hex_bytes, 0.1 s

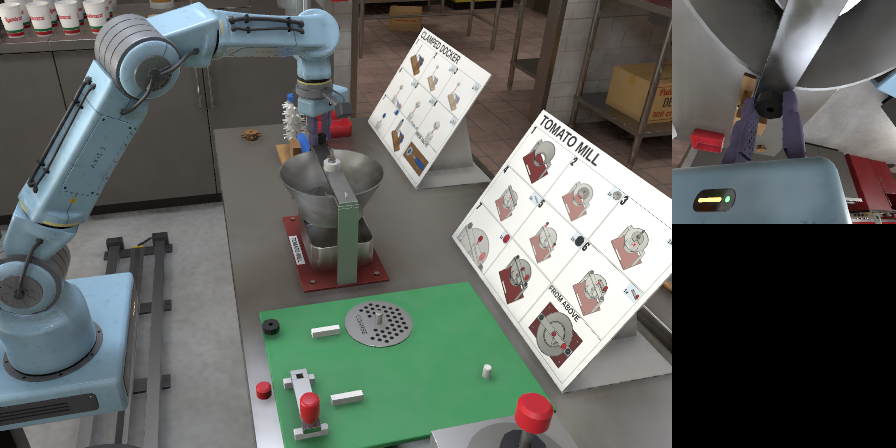R -38 467 1067, 0 100 0, -65 0 -76, 25. Base. Camera 660, 0 53 85, 100 0 0

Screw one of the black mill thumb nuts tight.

7E17F88007FD7FFA6EC90800800800
